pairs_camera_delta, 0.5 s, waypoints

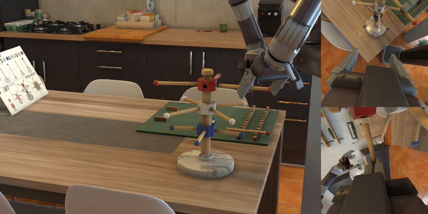R 288 -67 1616, -29 65 -70, 14 75 64, 11. L 271 -45 1355, -22 59 78, 94 -10 34, 94. Base. Camera 1445, -1 -96 -29

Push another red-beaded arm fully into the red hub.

R: position x=-12 y=-1 z=+3 rotation rx=+0.1 ry=+0.0 rz=+0.0 grip=-11 | L: position x=+0 y=+0 z=-1 | base forward=+0 left=+0 turn_left=+0.0
